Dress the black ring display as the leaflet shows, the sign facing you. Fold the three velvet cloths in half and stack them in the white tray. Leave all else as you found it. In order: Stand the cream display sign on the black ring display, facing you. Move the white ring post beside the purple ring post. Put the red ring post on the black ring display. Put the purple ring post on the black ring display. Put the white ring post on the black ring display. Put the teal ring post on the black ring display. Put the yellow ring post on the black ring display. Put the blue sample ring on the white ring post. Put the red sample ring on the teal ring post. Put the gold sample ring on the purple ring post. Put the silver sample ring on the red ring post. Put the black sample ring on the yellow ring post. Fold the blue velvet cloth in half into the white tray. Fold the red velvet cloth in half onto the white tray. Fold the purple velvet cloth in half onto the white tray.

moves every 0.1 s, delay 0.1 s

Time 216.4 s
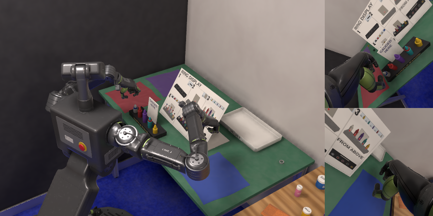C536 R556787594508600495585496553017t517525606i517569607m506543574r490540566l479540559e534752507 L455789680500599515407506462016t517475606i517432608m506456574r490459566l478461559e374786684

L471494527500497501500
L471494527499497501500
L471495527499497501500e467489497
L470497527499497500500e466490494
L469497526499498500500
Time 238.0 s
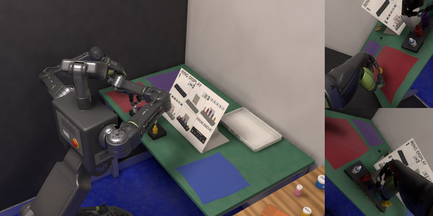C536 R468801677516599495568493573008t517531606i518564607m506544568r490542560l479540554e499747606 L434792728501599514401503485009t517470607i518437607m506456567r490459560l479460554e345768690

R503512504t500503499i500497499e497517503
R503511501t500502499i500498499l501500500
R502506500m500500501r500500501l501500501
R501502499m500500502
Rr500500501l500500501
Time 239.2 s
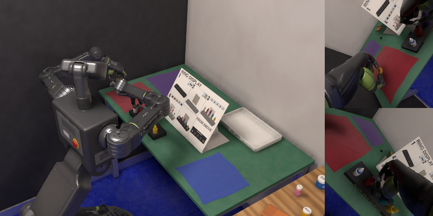C536 R470807680516599496568492573008t517531606i518564607m506544568r490542560l478540554e498754607 L434792728501599514401503485009t517470607i518437607m506456567r490459560l479460554e345768690

R500499498
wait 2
R500501499
R500503499
R499505499e498507501
R499506499e498510501
R500506499e497513501 Le500499500
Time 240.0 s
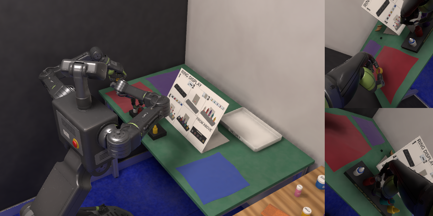C536 R470809680516599496568492573008t517531606i518564607m506544568r490542560l478540554e498755607 L434792728501599514401503485009t517470607i518437607m506456567r490459560l479460554e345768690

R500505499e497512501
R500505499e497509501
R500507498
R500505499
R500505499
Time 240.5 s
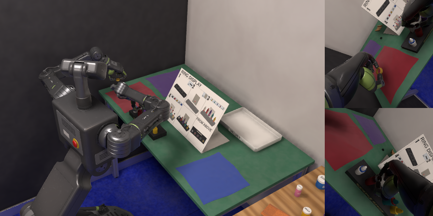C536 R470813680516599495568493573008t517531606i518564607m506544568r490542560l478540554e498760607 L434792728501599514401503485009t517470607i518437607m506456567r490459560l479460554e345768690

R500504498
R500502498
hold
R500499499
hold
hold
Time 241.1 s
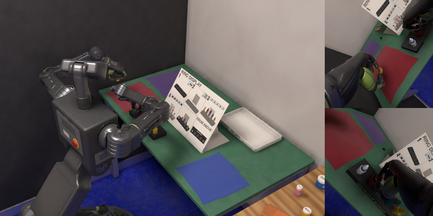C536 R470815680516599496568492573008t517531606i518564608m506544568r490542560l478540554e498761607 L434792728501599514401503485009t517470607i518437607m506456567r490459560l479460554e345768690

Rt500501500i500499500
Rt500501500i500499500
Rt500498500i500502500
Rt500495501i500504500 Lt500497499i500502500
hold
Rt500497500m500500501r500500501l500500501
Rm500500504r500499503l500500502
Rm500500505r500498503l500500503
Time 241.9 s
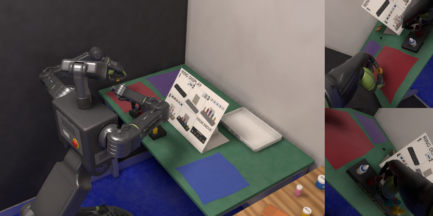C536 R470815680516599496568492573015t517526607i518568608m506544568r490542560l478540554e498761607 L434792728501599514401503485009t517470607i518436608m506456567r490459560l479460554e345768690

Rm500500504r500498503l500500502
Rr500500502l500500502
Rm500500501r500500502
Rm500500501l501500501
Rr500500502
Rl501499501
hold
R500498498
